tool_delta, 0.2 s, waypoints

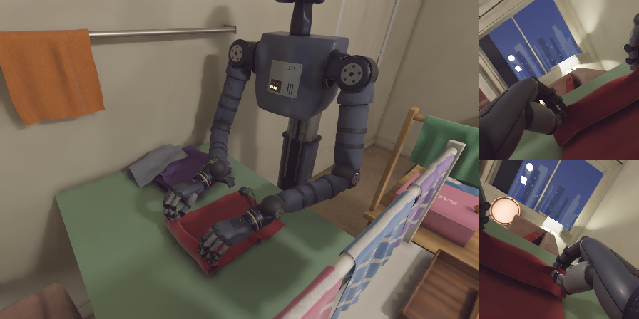R -189 578 577, -36 76 -53, -59 -63 -50, 2, tips 16 42 122, 20 60 125, 4 60 125, -13 55 122, -28 56 109. L -75 577 451, -59 76 -27, 59 63 50, 1, tips 17 -42 122, 21 -59 125, 3 -58 126, -12 -53 122, -27 -55 110. Base. Camera 1441, 1 53 85, 100 -3 0

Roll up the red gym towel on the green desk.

R501488492499500500498t500506498i500493498m500497499r500500500l500500500 L502512493501500500499t500493497i499507498m500505498r500500500l500500500 B500500500
